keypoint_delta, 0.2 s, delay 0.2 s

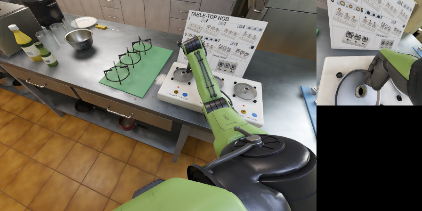R 188 520 603, -18 98 4, 84 13 53, 0, tips 19 35 107, 19 51 107, 7 45 63, -10 43 55. Base. Head -26 54. Camera 585, 0 81 58, 100 0 0

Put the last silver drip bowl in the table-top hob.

R501500500490498494508501506t499496500i497518501m500498507r500498508 B500500500 E500500
